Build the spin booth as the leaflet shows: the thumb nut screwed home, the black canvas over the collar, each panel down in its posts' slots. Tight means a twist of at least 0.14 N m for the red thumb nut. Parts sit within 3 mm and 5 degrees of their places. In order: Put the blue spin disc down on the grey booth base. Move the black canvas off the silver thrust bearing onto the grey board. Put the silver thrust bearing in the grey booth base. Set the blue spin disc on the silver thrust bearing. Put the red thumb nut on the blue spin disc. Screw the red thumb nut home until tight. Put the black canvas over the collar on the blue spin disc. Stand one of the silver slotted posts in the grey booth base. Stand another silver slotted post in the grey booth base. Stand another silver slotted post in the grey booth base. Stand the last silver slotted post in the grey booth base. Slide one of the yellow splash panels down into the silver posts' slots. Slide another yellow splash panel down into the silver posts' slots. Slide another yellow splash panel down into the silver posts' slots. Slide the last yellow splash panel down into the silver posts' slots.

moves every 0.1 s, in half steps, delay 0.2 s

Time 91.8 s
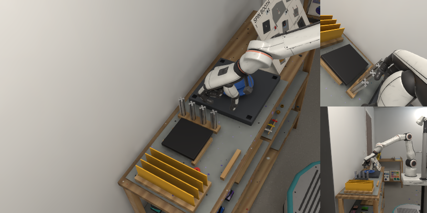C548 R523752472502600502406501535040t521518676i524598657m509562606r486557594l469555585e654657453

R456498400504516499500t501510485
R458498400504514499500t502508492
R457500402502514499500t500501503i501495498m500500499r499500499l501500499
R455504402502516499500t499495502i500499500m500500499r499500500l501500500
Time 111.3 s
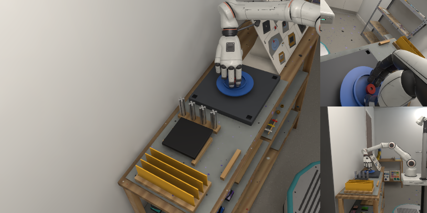C548 R546768524501600499486499401028t522541677i533590678m508590678r486557594l470556585e622683493

R502500499500524500500t500505500i500494500m500494500
R504500499500562500500t500501499i500498499m500499499
R504500499500588500500t501509497i499496498m500497497r500500498l500500498
R504500499500598500500t503517495i499494497m500493496r500500496l500500496
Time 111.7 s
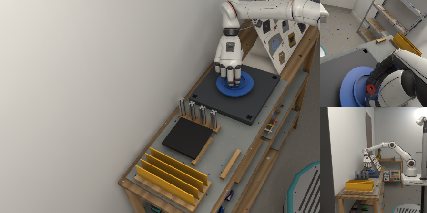C548 R546768524501600499473499404020t521543677i534585679m509585679r486557594l470556585e624681493

R504498499501598502500t504521494i498491497m500490496r500500496l501500496
R505498497501592504500r500500496l501501496
R505498497501590502500r500500496l501501496
R505498497503580503500r500500496
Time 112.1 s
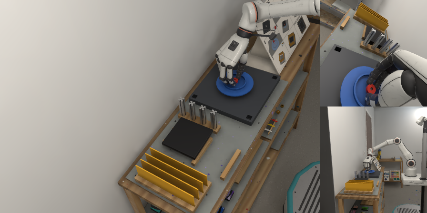C548 R546768524503600498417501445018t520545676i534584678m509585677r486557590l470556581e638668483

R505498495503566503500t505520494r500501496l500501497
R505498495503558503500r500501496l500501497
R503498495502556501500
R503498495502546501500r499501496l500501497
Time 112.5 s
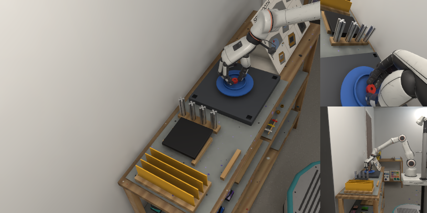C548 R546768524501600498400501498018t520545676i533584678m509585678r486557585l470557577e649660471

R503498495502538501500
R503498495501534498500
R502498494501532498500t506519495r500502499l500501499
R502498494500532500500
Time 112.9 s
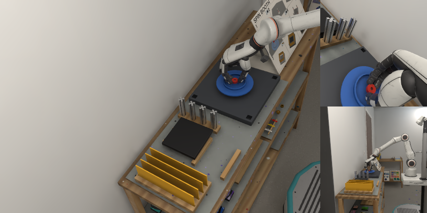C548 R546768524501600499405501531018t520546676i533585678m509585678r486558581l469559573e654658465

R502498494500532500500
R502500494501534498500i499491497r499502499
R502500492501534498500
R501500490500534500500
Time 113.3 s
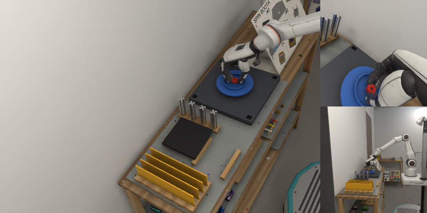C548 R546768524501600498415501553018t520546676i533585678m509586678r486560580l469560573e655657462

R501500490500534500500
R501500490501534498500
R499500489501532498500t507517495
R499500487501536498500
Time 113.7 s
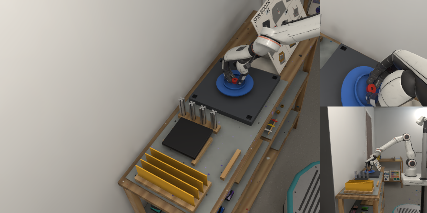C548 R546768524500600499432501573017t520547676i534585678m509587678r485561580l469560572e655657461

R498500483499552498500
R497500481499568498500
R498502477501580498500t502515495
R496502474501588498500
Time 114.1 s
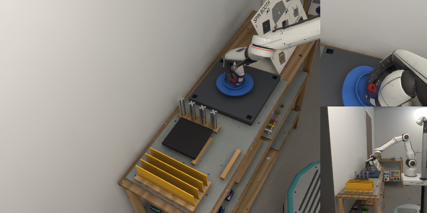C548 R546768523501600499460501592016t521550675i535586678m509590679r485561580l469560572e652658460

R496502474499592498500
R496502474497596497500
R497502472497598497500
R496502474497598497500
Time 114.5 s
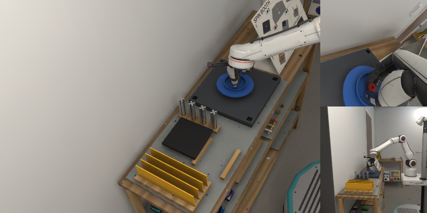C548 R545768520500600500525500597016t521551675i535587678m509591679r485561580l469560572e637662461

R498502477497602497500
R498502483496606499500
R501502488496604501500
R501502490494580500500t498513495i496486496m499488495
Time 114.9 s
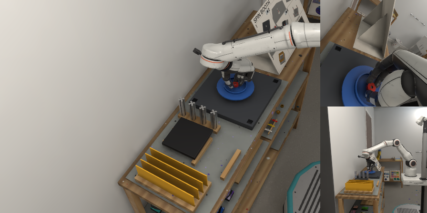C548 R545768517501600501584499554016t524551675i536588679m509589679r485561580l469560572e618675466

R499502487494538500500
Ri496487496m500491496
hold
Rt496514495i497488496m500492497
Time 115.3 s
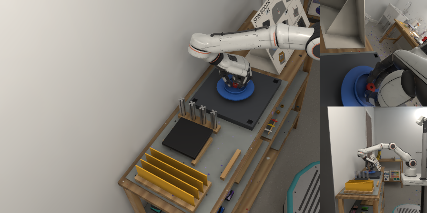C548 R545768518501600501599499511015t525550675i535587679m509586678r485561580l469560572e608686474

Rt498507498i499494499m500496499
Rt500499500i500500501m499500500
Ri500501500m500501500
Rt499498500i499501499m500502499
Rt499498500i499500499m500503500
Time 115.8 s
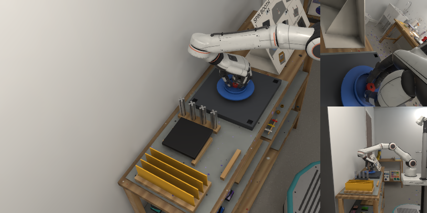C548 R545768517501600500599499511017t526550675i536588679m509587679r485561580l469560572e608686474

Rt499497500i498500499m500504500
R501502496t498490501i498504499m500506500r500500504l500500503
Rt496488501r500499506l501497507
Rt496488501i497502499r501495507l502495506
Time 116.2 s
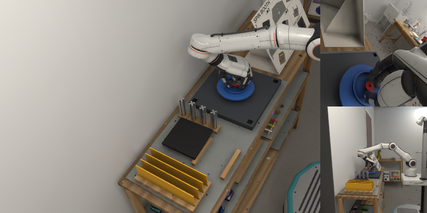C548 R544768516501600500599499511023t525547675i536593679m509590678r485561580l469560572e608686473

Rt496491501r500497508l501497506
Rr500501505l500501504
Rt498497501r500500506l501500505
Rt499502500m500498499r500499503l501500503
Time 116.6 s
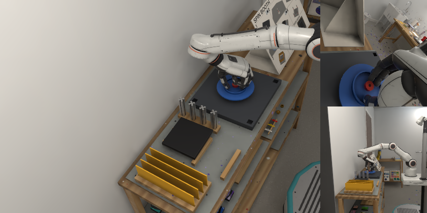C548 R544768516501600499599499511036t522538676i533595678m509594678r486557588l470555580e608686474

Rt500508499i500497500m500496499r500499498l501500498
Rt501513497i500495499m500494498r500500496
Rt501510498r500500496l501501496
R502500501500474500500t500504499i500495499r500500496l501501497
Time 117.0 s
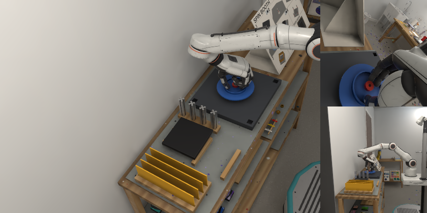C548 R544768516501600499599500511033t522540676i533596678m509593677r486557592l470556583e608686474

R502498501500432500500t499489503i501500501m500506502r500500503l500500502
R502498499499404502500r500501505
R502500499499396502500t499488503
R502502499499398502500t500493501r500500503l500500502
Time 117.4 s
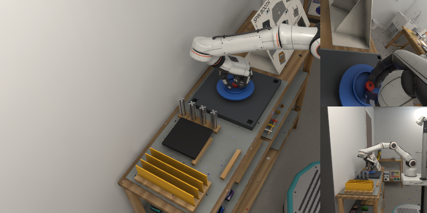C548 R545768516501600499594499533023t522547675i533595678m509590676r486557588l470557580e611681470

R501502498501398502500t500494501l500499502
R501502498501402504500t500494501
R503502497499404504500t500494501l501499501
R505500497499406502500
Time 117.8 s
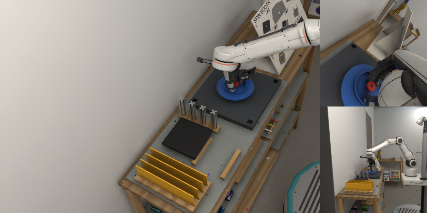C548 R545768516502600499544500590034t521540677i534595678m509595678r486557594l469556584e628667462

R505500497499412502500t500493501
R505500497499418504500
R505502497499426504500t500494500
R505500497499444504500
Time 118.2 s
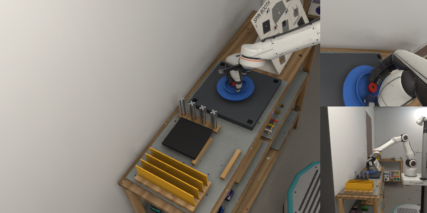C548 R545768517503600499475502597034t521539677i534593678m509595678r486557594l470555585e647659459

R504500499499460504500i500502500
R506502500499466504500
R506500500499466504500
R504500501499466502500t501496501
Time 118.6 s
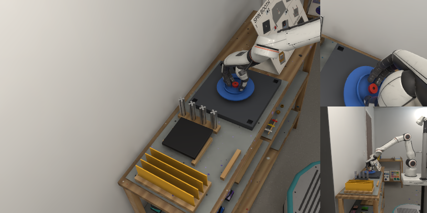C548 R546768516502600499435502576035t521537676i534593678m509595678r486557594l470555585e655657458

R504500501499468502500
R504500501499468502500
R506500502499468502500t500498501
R503500503498470501500
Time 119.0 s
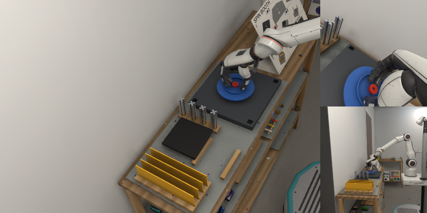C548 R546768516501600499418502557037t522536677i534595678m509595678r486557594l470555585e657656459

R503500503498468499500t500499501
R503502503500468500500
R504500501499468502500t499500500
R504500501498466501500t499500500
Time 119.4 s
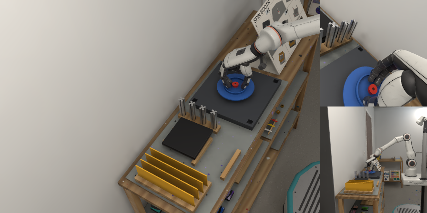C548 R546768517502600499407502536038t522536677i534595678m509595678r486557594l470555585e657657461

R501500502498458501500
R501500502498450501500t499501499
R501500502499448502500
R501498502498444501500
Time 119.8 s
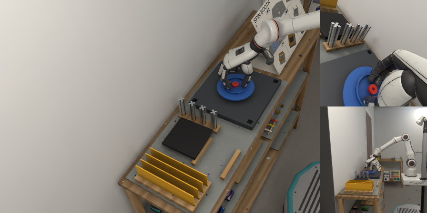C548 R546768517501600499400502509037t522536677i534595678m509595678r486557594l470555585e654658464

R503498503498430501500i500499500
R503500505498416499500t500501500
R501500502498410499500
R501500504496406499500
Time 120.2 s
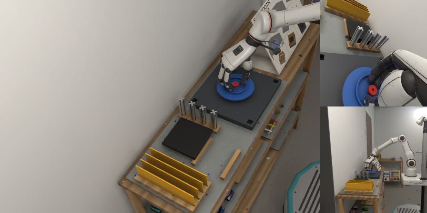C548 R546768517500600500407501464036t521537676i534595678m509595678r486557594l470555585e647661473

R501498504496404499500
R501500502497406497500
R502500501499420496500
R500500500499456496500
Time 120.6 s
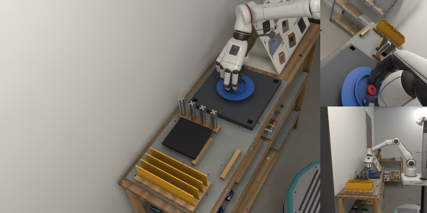C548 R546768518499600500453500411035t521538676i534594678m509595678r486557594l470555585e632671485

hold
hold
R500498500499500498500
R498498501
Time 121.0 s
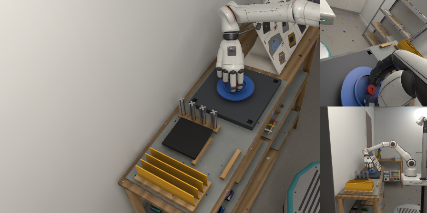C548 R546768518500600500489500401035t521539676i534594678m509595678r486557594l470555585e624679489

R498500501501500498500
hold
hold
Rt500504500i500495500m500495500
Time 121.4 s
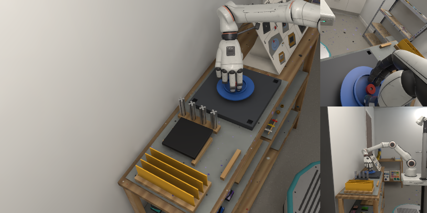C548 R546768519501600499489499401035t521539676i534594678m509595678r486557594l470555585e622680490

hold
Rt500504500i500495500m500495500
Rt500504500i500495500m500495500
R502498499500520500500t500504500i500495500m500495500
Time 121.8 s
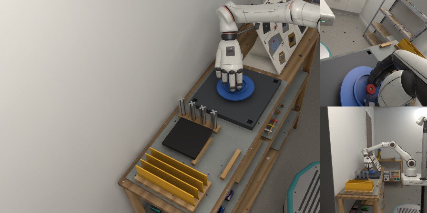C548 R546768518502600499489500401028t521541676i534590678m509591678r486557594l470555585e622681490

R502498499500558500500t500504500i500495500m500495500
R504500499500586500500t500499500i500499500m500495500
R506500500501598502500t502506499i499498499m500498499r500500499
R504500499503596503500t503514497i499495498m500496498r500500496l500501497
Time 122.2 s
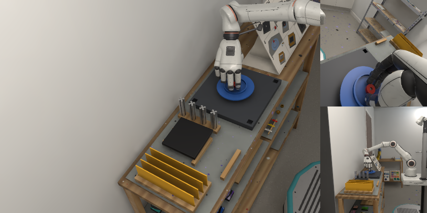C548 R545768518503600499471500404021t520543677i534585678m509586678r486557594l470555585e626677488

R504500499503594503500t504521494i498491497m500494497l501500496
R505498497501592502500m500493497r500500496l501501496
R505498497503580505500t503521494i498490497m499491497r500500496l501501496
R505498497503566503500r500500496
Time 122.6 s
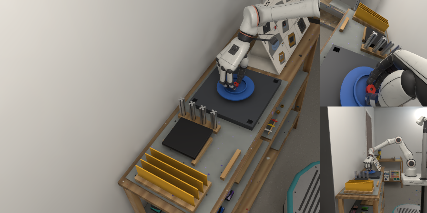C548 R546768518503600499415502447017t520545677i534584678m509584677r486557591l470556582e641664478

R503498497504556501500t504520494r500501496l500501497
R503498497504554501500i498489497m500491496r500501496l500501497
R503500497504548501500
R503500497502542501500r499501496l500501497
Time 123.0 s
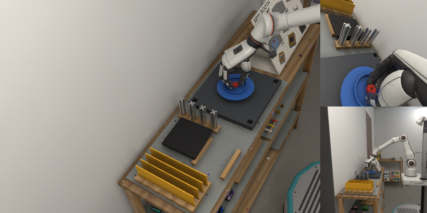C548 R546768518502600498400502497016t520546676i534584678m508584678r486557586l470557578e651659467

R503500497502536501500
R503500495502532499500
R503500495502532499500r500502498l500501498
R502500494501532498500
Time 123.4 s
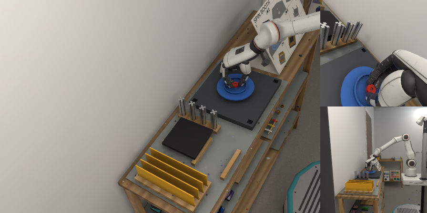C548 R546768518501600499405501530016t520546676i534584678m509584678r486559582l469559574e656657462

R502500494500532500500
R502500494501534498500r499501499
R502500494501536498500
R502500494501534498500
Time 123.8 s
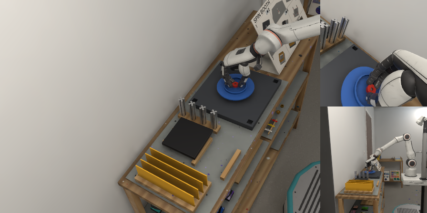C548 R546768518501600499415501552016t519547676i534584678m509585678r486560580l469560572e657656460

R502500494501534498500t507519494m500489495
R502500494501536498500
R502500494501536498500
R500500494501550498500
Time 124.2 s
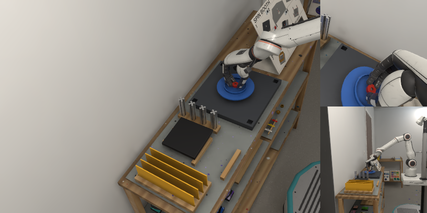C548 R546768518501600499431502573016t519547676i534584678m509585678r485561580l469560572e656657459

R500500492501568498500
R498502491501580496500
R496502491501588496500
R497502489499592496500
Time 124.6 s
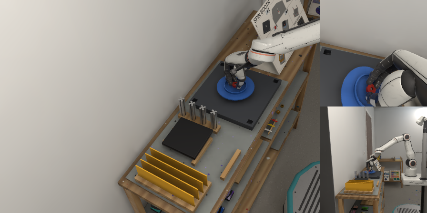C548 R546768518500600499463501593016t520547676i534584678m509585678r485561580l469560572e651658459

R495502488499594496500
R495502488499596498500
R495502488497600497500t505516495
R495502488497600497500
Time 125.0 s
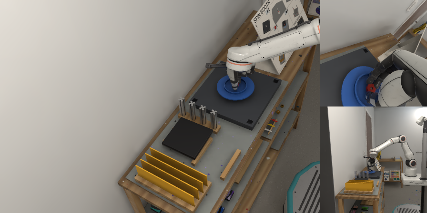C548 R546768518500600500531499595016t521548676i534585679m509586678r485561580l469560572e633664461

R496502491496602499500
R496502491496602499500t501514495i497486495
R496502491496584499500
R497502489496542501500
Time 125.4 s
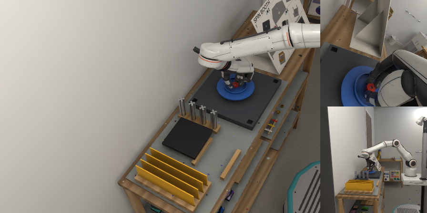C548 R545768517501600501588498547016t524549676i535587679m509586678r485561580l469560572e614678468

hold
Rt498514496m499490496
hold
Rt498508498i498492498m500495498
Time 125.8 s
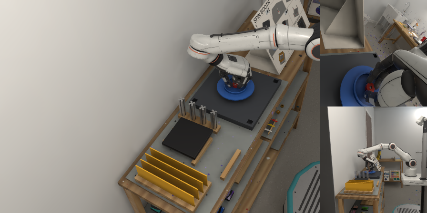C548 R545768517502600501599498511015t525549676i535588679m509584678r485561580l469560572e607686474

Rt500501500i500499500m501500500
Rt500499500i500501500m500501500
Rt500498500i499501500m500501500
Rt499497499i499501499m500502499
Rt500497500i499500500m500503500
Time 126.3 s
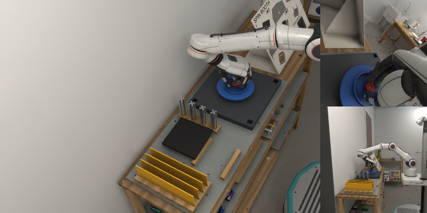C548 R545768517502600500599498511018t526549676i536590679m509585678r485561580l469560572e607686474

Rt498491500i499505499m500509500r500498503l500499502
Rt496489501i498504499r500499505l501497507
Rt495489501i498503498r500499505l501498505
Rt496492501i497501499r500498509l501498508
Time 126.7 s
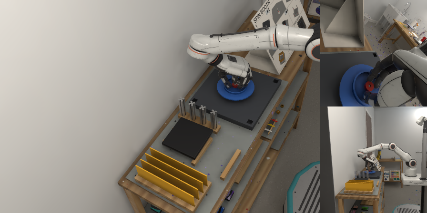C548 R544768516502600500599498511025t525545676i536593679m509589678r485560580l469559573e607686473

Rt496493500l501499506
Rt497496501i499501500r500499507l501499506
Rt499500500i500502500m500499500
Rt500507499i500499500m500496499r500500499l501500499
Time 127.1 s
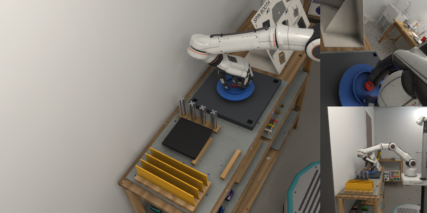C548 R544768516501600500599499511036t522538676i533596677m509594678r486557590l469556582e607686474

Rt501515497i500495499m499493498r500500496l501500496
Rt501518496i500492499m499493497
R504500501500480500500t501510497i500494499m500496498r500500496l501501496
R502498501500440500500t499487503i501499501m501507502r500500503l500500503
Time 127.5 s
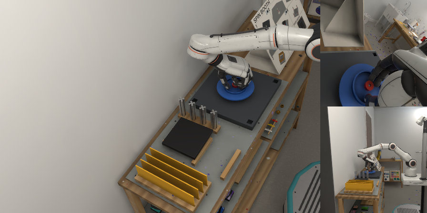C548 R544768516501600499599499511028t522544675i533596677m509591677r486557591l470556582e607686474

R502498499499408502500t499483504r500500503l500500503
R502498499499396502500t499482504
R502500501499396502500t499488502r500500503l500500502
R501502498499398502500r500500502
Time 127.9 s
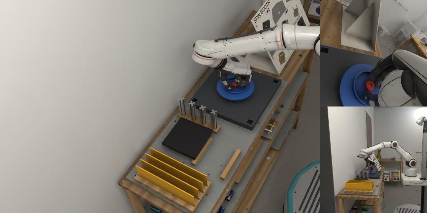C548 R545768516502600499588499548031t522543676i534596678m509593677r486557591l470556583e614678468

R501502496499402502500t499491501i500498500
R503500495499402502500
R503500497499404504500t500491502i500500501
R505502497499410504500t500491502
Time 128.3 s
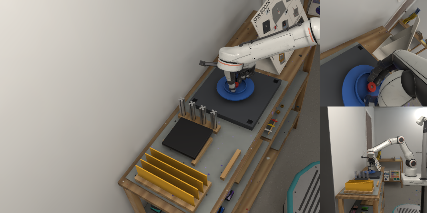C548 R545768517502600499530500596034t521539676i534594678m509595678r486557594l469556585e632665461

R505502497499418504500
R505502497499422504500i500502500
R505502497499440504500i500503500
R504502499499458504500
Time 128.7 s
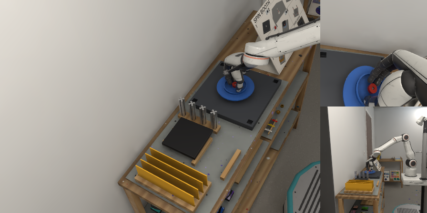C548 R545768517503600499462502593035t521537677i533592678m509595678r486557594l469556585e650658459

R504502499499466502500i501503500
R506502502499466502500t501494500
R506502502499466502500t501495500i501503501
R506502502498468501500m499500501
